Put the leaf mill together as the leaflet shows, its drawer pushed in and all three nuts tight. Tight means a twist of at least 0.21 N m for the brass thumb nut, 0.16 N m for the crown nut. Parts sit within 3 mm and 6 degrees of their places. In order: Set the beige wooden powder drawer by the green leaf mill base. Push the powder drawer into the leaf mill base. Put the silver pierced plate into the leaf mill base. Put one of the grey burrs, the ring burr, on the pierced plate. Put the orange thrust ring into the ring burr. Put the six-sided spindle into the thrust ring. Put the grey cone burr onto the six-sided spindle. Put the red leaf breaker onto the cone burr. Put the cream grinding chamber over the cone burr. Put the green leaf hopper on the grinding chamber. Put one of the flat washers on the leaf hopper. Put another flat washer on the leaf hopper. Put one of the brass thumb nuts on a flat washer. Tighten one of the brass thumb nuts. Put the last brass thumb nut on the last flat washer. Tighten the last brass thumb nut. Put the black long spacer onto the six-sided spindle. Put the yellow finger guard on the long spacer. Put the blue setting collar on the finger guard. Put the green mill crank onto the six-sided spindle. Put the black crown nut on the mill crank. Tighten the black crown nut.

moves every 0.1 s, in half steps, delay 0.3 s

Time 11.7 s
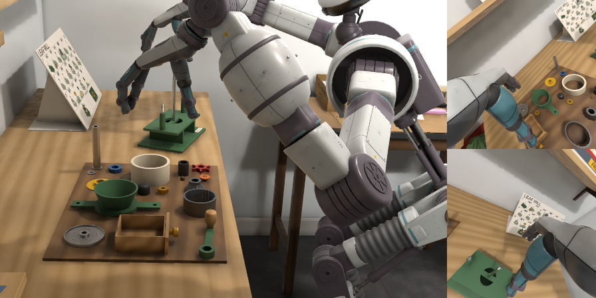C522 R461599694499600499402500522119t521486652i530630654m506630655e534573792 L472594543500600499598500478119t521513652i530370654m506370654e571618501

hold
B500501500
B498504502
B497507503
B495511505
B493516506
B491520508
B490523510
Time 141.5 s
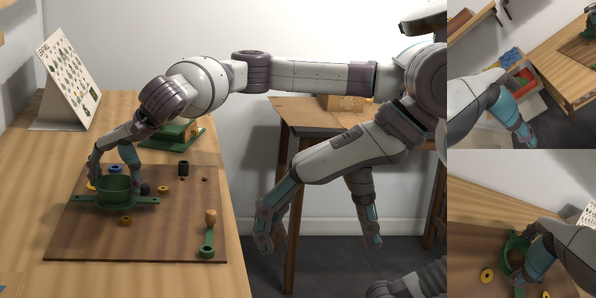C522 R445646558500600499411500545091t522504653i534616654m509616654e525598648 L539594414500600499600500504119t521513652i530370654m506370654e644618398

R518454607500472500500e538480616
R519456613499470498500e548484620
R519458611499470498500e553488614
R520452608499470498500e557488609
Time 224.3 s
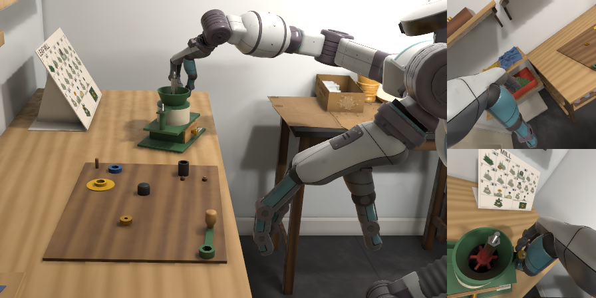C522 R474631707499600500428499569020t524537653i535574655m507580655e600595734 L538594414500600499600500504119t521513652i530370654m506370654e644618398

Rt498498501
Ri499502501m501500500
hold
Ri500498501
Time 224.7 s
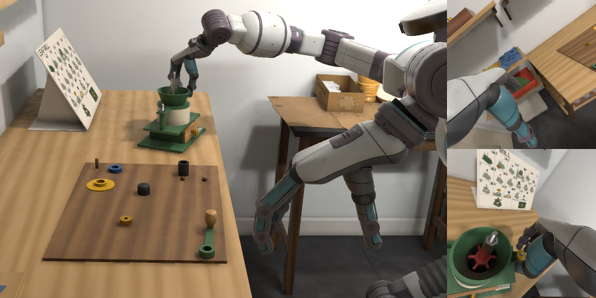C522 R474631707499600500428500569033t523531653i534583654m508585655e600595734 L539594414500600499600500504119t521513652i530370654m506370654e644618398

hold
hold
R500472500
R503444495t500499500i500501500m500502500
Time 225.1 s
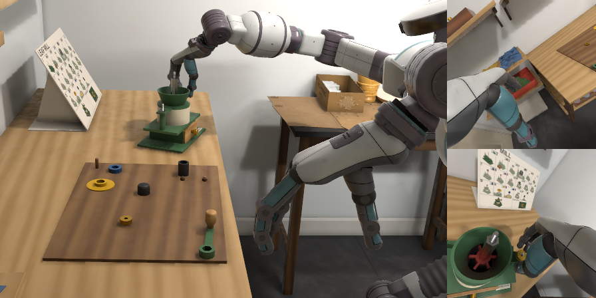C522 R474631707499600500428500569034t522531653i533585655m509585655e600595734 L539594414500600499600500504119t521513652i530370654m506370654e644618398

R517428477498498501500t500498500i500502500m500503500
R535434452500496500500
R549454427500494500500
R552476408499492498500e500488500
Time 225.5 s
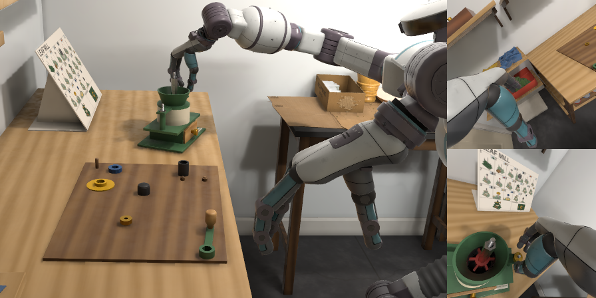C522 R475622705499600499427500569035t522530653i533586655m509586655e599594733 L539594414500600499600500504119t521513652i530370654m506370654e644618398

R541496394499490498500e488490495
R524506384499490498500
R506518381499490498500
R494526382499490498500
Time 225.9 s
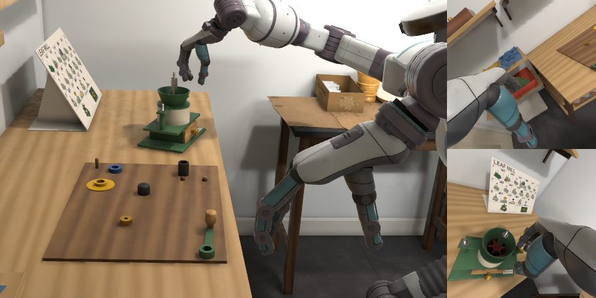C522 R484615691499600500425499566038t521529653i533587655m509588655e600592734 L539594414500600499600500504119t521513652i530370654m506370654e644618398

R486526382499488498500e429506467
R484528384499488498500e428502463
R484526384499490498500e425504458
R484524384498490501500e426506453
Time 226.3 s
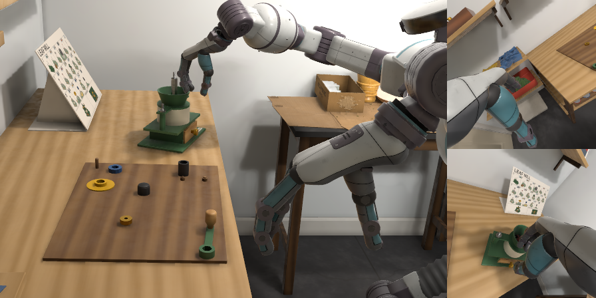C522 R485619667499600500420499560038t521529653i533587655m509588655e591593730 L539594414500600499600500504119t521513652i530370654m506370654e645618399

R484526384498488501500e424510447
R484526384500488500500e426512447
R484526384500488500500e427510443
R484526384500490500500e428510438
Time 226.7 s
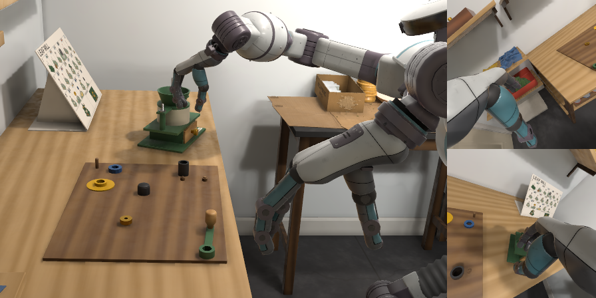C522 R482624644500600500416500554038t521529653i533587655m509588655e576594721 L539594414500600499600500504119t521513652i530370654m506370654e644618398

R484524384498490501500e429510432
R484528384498490501500e432512431
R484528384500488500500e433512424
R484526384500488500500e436512422
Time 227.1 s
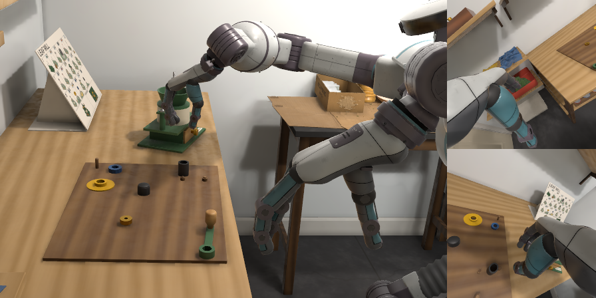C522 R479629620500600500412500547038t521529653i533587655m509588655e561596709 L539594414500600499600500504119t521513652i530370654m506370654e644618398

R484526384500490500500e440512421
R480524385498490501500e443510416
R475524387499490502500e446512413
R467522389499488502500e453510413
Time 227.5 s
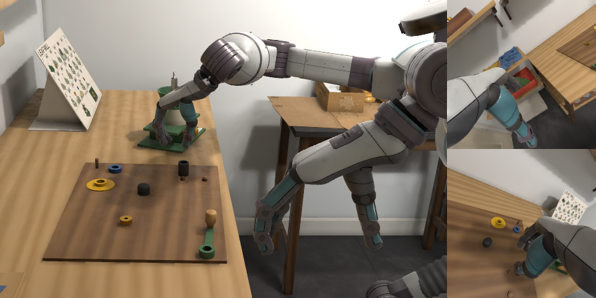C522 R476635597500600500408500540038t521529653i533587655m509588655e547598694 L539594414500600499600500504119t521513652i530370654m506370654e644618398

R459520391501488502500e455508408
R453518392500490500500e459508407
R449518393498490501500e463508406
R446516394499490502500e467504405
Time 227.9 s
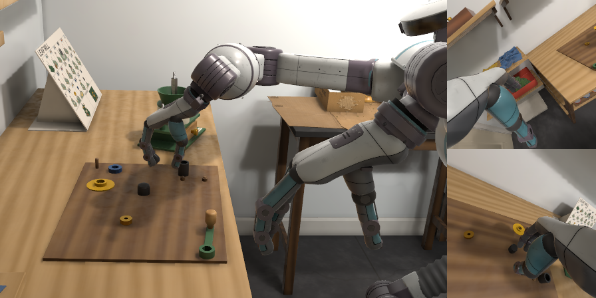C522 R471639574500600499406500533038t521529653i533587655m509588655e536600676 L539594414500600499600500504119t521513652i530370654m506370654e644618398

R447522398499490502500e471504404
R450530403499490502500e479514412
R463538429499492502500e487518435
R477542459e495520464
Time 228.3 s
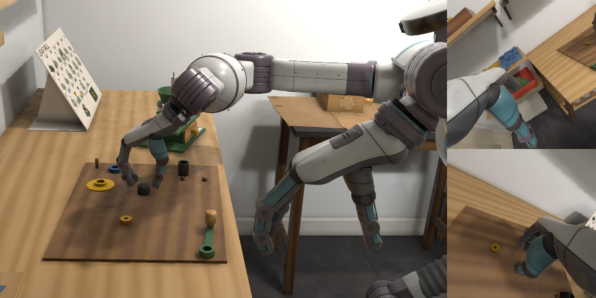C522 R461643552501600500404501527038t521529653i533587655m509588655e528601656 L539594414500600499600500504119t521513652i530370654m506370654e644618398

R490530486
hold
R501500502
hold
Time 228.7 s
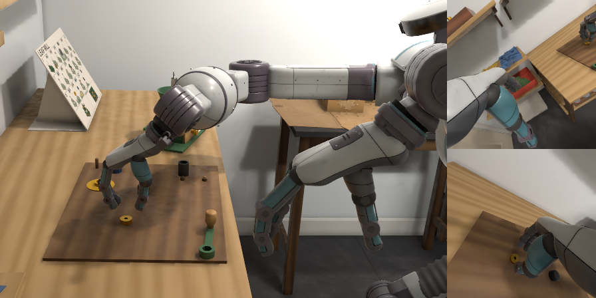C522 R454651539501600500403501523038t521529653i533587655m509588655e524604641 L539594414500600499600500504119t521513652i530370654m506370654e644618398

hold
R500520500
R502540501
R502546501
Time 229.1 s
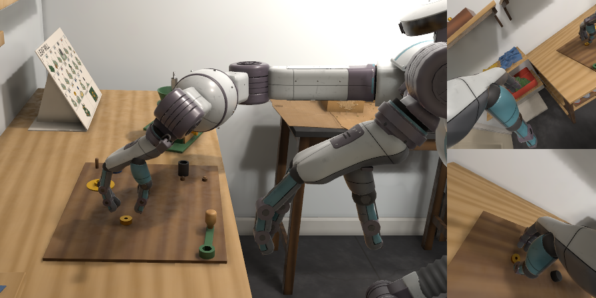C522 R454651539500600499403500523038t521529653i533587655m509588655e524605641 L539594414500600499600500504119t521513652i530370654m506370654e644618398

R502534499
R500518500
hold
R500502500
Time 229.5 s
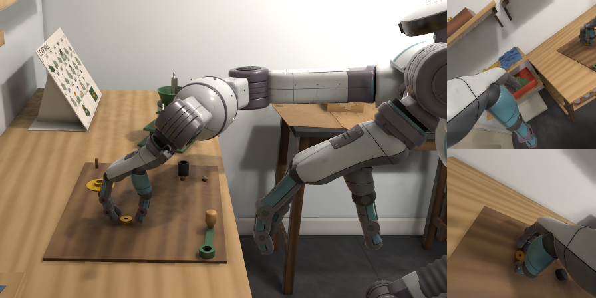C522 R454658539500600499403500523038t521529653i533587655m509588655e525608641 L539594414500600499600500504119t521513652i530370654m506370654e644618398

Rt500503500i500498500m500498500
Rt500506500i500494500m500495500
Rm500495500
Rt500505500i500494500m500494500
Rt500505500i500494500m500494500
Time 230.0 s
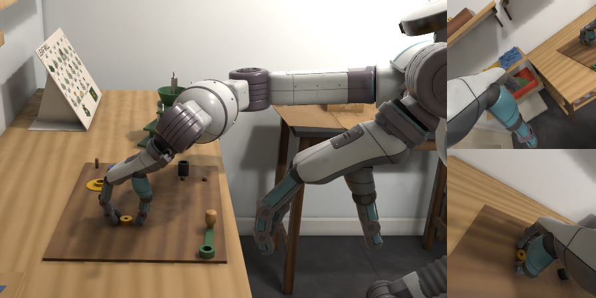C522 R455659539500600499403500523037t521529653i533587655m509587655e525609641 L539594414500600499600500504119t521513652i530370654m506370654e644618398

Rt500505500i500494500m500494500
Rt500505500i500494500m500494500
Rt500501499i500498499m500499499
Rt500506499i500497499m500498499
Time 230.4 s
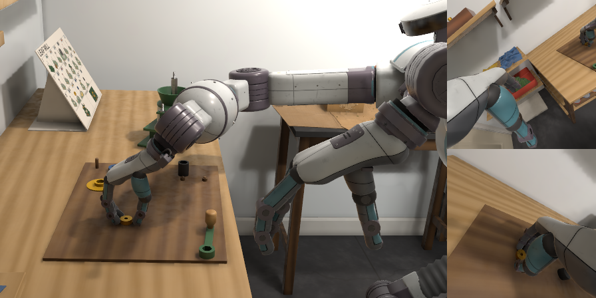C522 R455659539500600499403500523025t522535654i533580655m509580655e525609641 L539594414500600499600500504119t521513652i530370654m506370654e644618398

Rt501510497i499496498m500496498
Rt501513496i499494498m500495498
hold
Rt501512497m499494498
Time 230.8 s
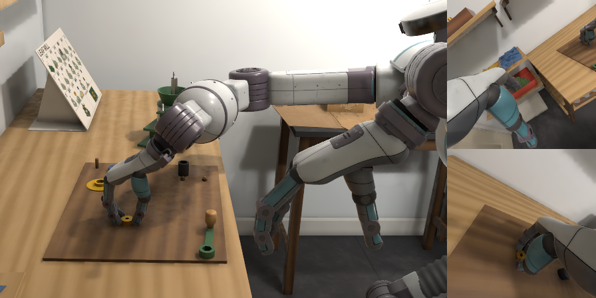C522 R455659539500600499403500523020t522536654i534577655m509577655e525609641 L539594414500600499600500504119t521513652i530370654m506370654e644618398

Ri499494499
hold
R500502500
R500500500
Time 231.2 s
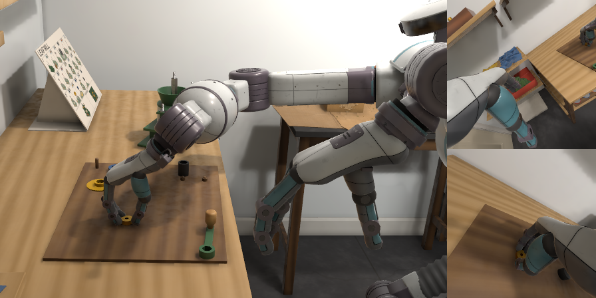C522 R455659539500600499403500523018t522538653i534576654m509577654e525609641 L539594414500600499600500504119t521513652i530370654m506370654e644618398

R500494500
R500484500e498486501
R500470500e499480502
R499460504501498502500e500478508
